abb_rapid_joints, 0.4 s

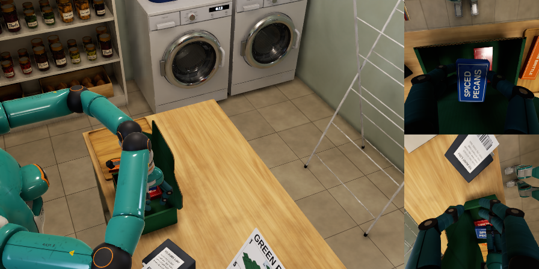R joints 88 63 -52 107 92 -103 -101, 462 -194 1075, 13 -1 -99, -95 28 -13, 25, tips 0 -22 145, 12 21 146, -12 20 146. L joints 93 28 -64 86 86 -100 -22, 451 -10 976, -2 4 -100, 15 99 4, 51, tips 0 36 145, 12 -33 146, -12 -32 146. Torso joints 478. Base. Camera 249 -999 2044, 31 69 -65, 91 -41 0
T_ROB_R: MoveAbsJ [88.2,63.0,-52.0,107.0,92.2,-102.7,-100.6], vmax, fine, tool0;
T_ROB_R: g_MoveTo 25.5;
T_ROB_R: Set_thumb [0.0,-21.9,145.1];
T_ROB_R: Set_index [11.5,21.0,146.2];
T_ROB_R: Set_middle [-11.5,20.4,146.2];
T_ROB_L: MoveAbsJ [92.8,28.0,-64.3,86.4,86.2,-99.8,-21.9], vmax, fine, tool0;
T_ROB_L: g_MoveTo 51.3;
T_ROB_L: Set_thumb [0.0,36.0,145.0];
T_ROB_L: Set_index [11.5,-32.6,146.3];
T_ROB_L: Set_middle [-11.5,-32.2,146.4];
Set_torso [477.7];
Set_base [0.0,0.0,0.0];

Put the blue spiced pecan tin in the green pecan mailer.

T_ROB_R: g_MoveTo 25.8;
T_ROB_R: Set_thumb [0.0,-22.2,145.2];
T_ROB_R: Set_index [11.5,21.3,146.3];
T_ROB_R: Set_middle [-11.5,20.8,146.3];
T_ROB_L: MoveAbsJ [89.4,21.1,-68.1,78.4,80.8,-94.1,-16.5], vmax, fine, tool0;
T_ROB_L: g_MoveTo 36.4;
T_ROB_L: Set_thumb [0.0,-1.2,131.2];
T_ROB_L: Set_index [11.5,-3.5,137.3];
T_ROB_L: Set_middle [-11.5,-3.2,137.4];
Set_base [-0.1,0.1,0.0];
